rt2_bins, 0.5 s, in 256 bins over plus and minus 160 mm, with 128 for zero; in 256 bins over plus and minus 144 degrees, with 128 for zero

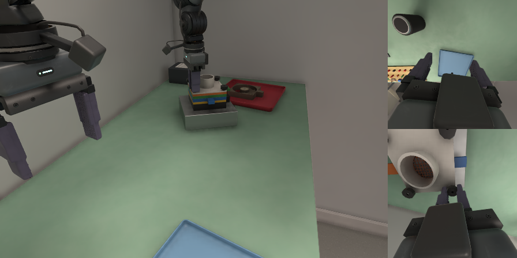R 390 -169 152, 0 0 -100, -75 66 0, 24. L 252 390 269, 0 0 -100, 0 -100 0, 94. Base. Camera -56 527 453, 47 -73 -50, -84 -53 -2

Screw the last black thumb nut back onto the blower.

0 128 128 129 128 128 74 255 128 128 128 128 128 128 0 128 128 128
